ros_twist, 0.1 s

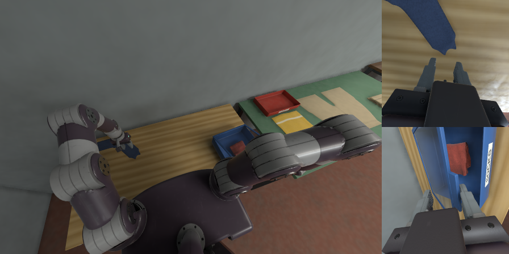R 170 -477 204, 68 5 -74, -73 -4 -68, 55. L 483 240 139, 0 0 -100, -15 -99 0, 38. Base. Camera 8 -25 886, 53 -19 -83, -33 -94 0

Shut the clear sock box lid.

right_twist: {linear: {x: -0.049, y: -0.001, z: -0.216}, angular: {x: 0.03, y: -0.04, z: -0.06}}
right_gripper: {position: 0.055}
left_twist: {linear: {x: 0.000, y: 0.000, z: 0.000}, angular: {x: 0.00, y: 0.00, z: 0.00}}
left_gripper: {position: 0.038}
cmd_vel: {linear: {x: 0.000, y: 0.000}, angular: {z: 0.00}}
